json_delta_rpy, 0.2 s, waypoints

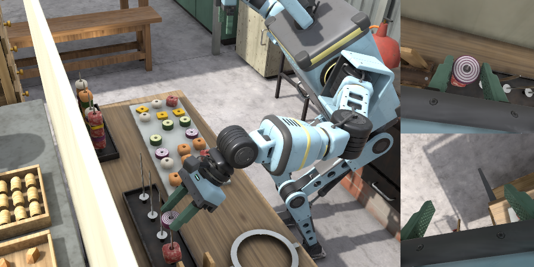R 363 -231 237, 0 0 -100, 0 100 0, 110. L 695 638 168, 69 15 -70, 22 -98 0, 43. Base. Camera 771 1260 848, -17 -79 -59, -98 20 2

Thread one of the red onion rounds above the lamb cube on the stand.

{"left": {"position": {"x": 0.0, "y": 0.0, "z": -35.0}, "grip": 0.38}, "base": {"forward": 0.2, "left": 0.0, "turn_left": 0.0}}
